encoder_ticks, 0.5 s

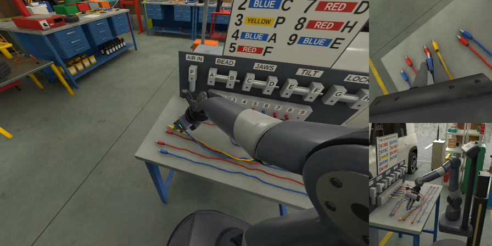R joints -35 12 99 28 41 -49, 396 320 89, 22 53 -82, 92 -39 0, 16. Torso joints 325. Base. Camera 17 178 531, 66 20 -73, 29 -96 0
1650,2187,3176,2363,2518,1495,16,325,0,0,2048

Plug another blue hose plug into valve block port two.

1625,2150,3161,2127,2489,1911,0,325,0,0,2048
